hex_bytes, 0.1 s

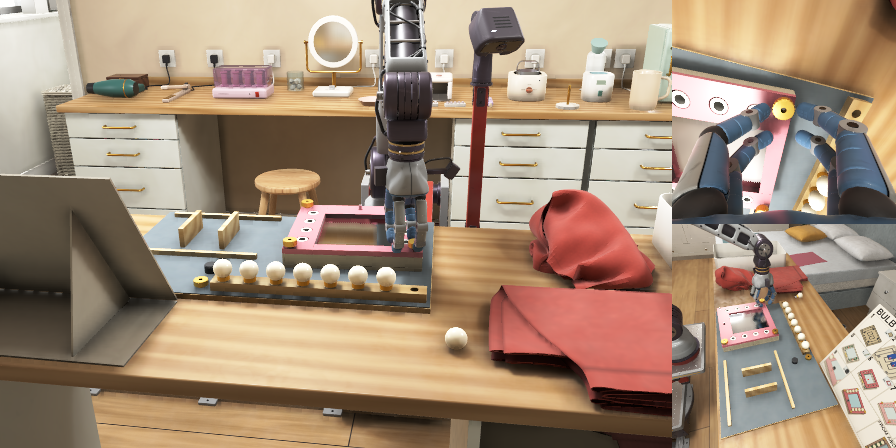R 111 444 1035, 0 100 0, 10 0 -99, 28, tips 19 -22 147, 18 22 146, -18 21 146, -18 -21 147. Base. Camera 1314, -1 37 93, 100 2 0

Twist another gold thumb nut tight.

8098367FB7E6808541C77800800800800800800800800800800800800800800800
